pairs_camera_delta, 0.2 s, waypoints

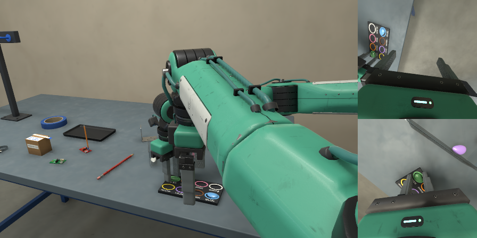R -20 164 777, 4 94 35, 69 -27 67, 27. L 31 115 510, 4 93 36, -22 36 -91, 110. Camera 454, -4 -93 -36

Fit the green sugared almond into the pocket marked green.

R: position x=+0 y=-6 z=-2 | L: position x=+0 y=+0 z=+0
